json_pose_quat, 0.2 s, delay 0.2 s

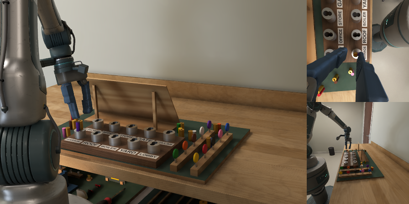R 326 321 107, 1 -27 -96, -100 -6 1, 30. Camera -228 -723 498, 61 74 -30, 76 -65 -5
{"arm": {"position": [0.326, 0.321, 0.107], "rotation": [0.098, 0.720, -0.680, 0.099], "gripper": 0.030}}

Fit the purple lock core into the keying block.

{"arm": {"position": [0.334, 0.317, 0.104], "rotation": [0.002, 0.728, -0.686, 0.005]}}
